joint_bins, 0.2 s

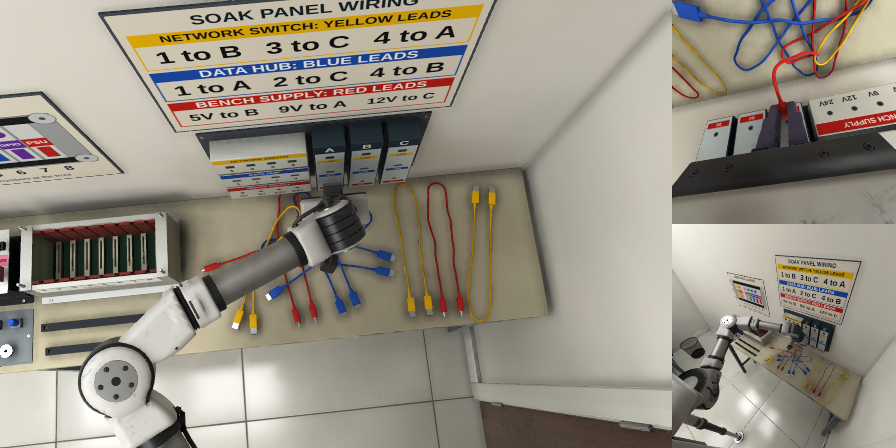R joints -24 108 95 100 98 72 109, 798 -239 135, 44 -7 -89, 15 99 0, 11. Torso joints 603. Base. Camera 491 -165 1189, 24 -6 -97, -25 -97 0

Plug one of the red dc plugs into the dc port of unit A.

130 128 129 124 127 128 131 0 128 128 128 128
